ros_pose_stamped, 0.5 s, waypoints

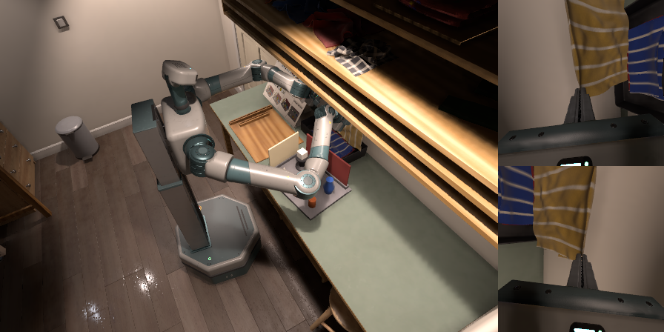R 851 -168 294, 84 12 -53, 53 8 84, 2. L 819 45 293, 84 12 -54, -53 -8 -84, 2. Base. Camera 117 -1134 1318, 11 65 -75, 95 -28 -11
right_pose: {position: {x: 0.8507, y: -0.1675, z: 0.2936}, orientation: {x: 0.574, y: 0.662, z: 0.364, w: 0.316}}
right_gripper: {position: 0.0019}
left_pose: {position: {x: 0.8186, y: 0.0451, z: 0.2931}, orientation: {x: -0.664, y: 0.572, z: -0.317, w: 0.363}}
left_gripper: {position: 0.0019}
base: {forward: 0.0000, left: 0.0000, turn_left: 0.000}

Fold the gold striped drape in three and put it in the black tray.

right_pose: {position: {x: 0.8505, y: -0.1685, z: 0.2938}, orientation: {x: 0.574, y: 0.661, z: 0.366, w: 0.315}}
right_gripper: {position: 0.0000}
left_pose: {position: {x: 0.8183, y: 0.0443, z: 0.2933}, orientation: {x: -0.664, y: 0.571, z: -0.316, w: 0.364}}
left_gripper: {position: 0.0000}
base: {forward: -0.0087, left: 0.0473, turn_left: 0.025}
